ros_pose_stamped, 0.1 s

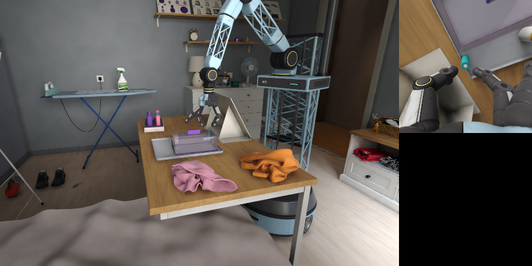R 615 -120 871, 0 0 -100, 63 -78 0, 32, tips 0 -28 176, 30 125 157, 0 27 178, -30 125 157. Base. Camera 1487 837 1223, -61 -73 -30, -77 64 0
pose: {position: {x: 0.6152, y: -0.1203, z: 0.8711}, orientation: {x: -0.943, y: -0.332, z: -0.001, w: 0.001}}
gripper: {position: 0.0317}
thumb: {thumb_x: 0.0000, thumb_y: -0.0285, thumb_z: 0.1759}
index: {index_x: 0.0303, index_y: 0.1246, index_z: 0.1567}
middle: {middle_x: 0.0000, middle_y: 0.0265, middle_z: 0.1782}
ring: {ring_x: -0.0303, ring_y: 0.1248, ring_z: 0.1569}
base: {forward: 0.0000, left: 0.0000, turn_left: 0.000}

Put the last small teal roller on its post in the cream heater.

pose: {position: {x: 0.6146, y: -0.1211, z: 0.8620}, orientation: {x: -0.943, y: -0.332, z: -0.001, w: 0.001}}
gripper: {position: 0.0343}
thumb: {thumb_x: 0.0000, thumb_y: -0.0305, thumb_z: 0.1759}
index: {index_x: 0.0303, index_y: 0.1241, index_z: 0.1571}
middle: {middle_x: 0.0000, middle_y: 0.0285, middle_z: 0.1782}
ring: {ring_x: -0.0303, ring_y: 0.1247, ring_z: 0.1570}
